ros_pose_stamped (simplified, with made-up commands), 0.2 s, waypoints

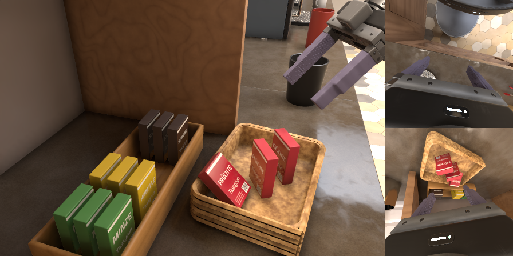R 52 -603 188, 33 -59 -74, 87 50 0, 85. L 390 -30 227, 0 0 -100, 0 100 0, 110. Camera 563 -631 398, -81 -27 -52, -31 95 0
right_pose: {position: {x: 0.0522, y: -0.6030, z: 0.1881}, orientation: {x: 0.467, y: 0.807, z: -0.182, w: 0.312}}
right_gripper: {position: 0.0848}
left_pose: {position: {x: 0.3899, y: -0.0296, z: 0.2274}, orientation: {x: 0.000, y: 1.000, z: 0.001, w: 0.000}}
left_gripper: {position: 0.1100}

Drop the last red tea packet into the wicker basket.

right_pose: {position: {x: 0.0512, y: -0.6021, z: 0.1956}, orientation: {x: 0.468, y: 0.809, z: -0.179, w: 0.308}}
left_pose: {position: {x: 0.3893, y: -0.0295, z: 0.2277}, orientation: {x: 0.000, y: 1.000, z: 0.001, w: 0.000}}
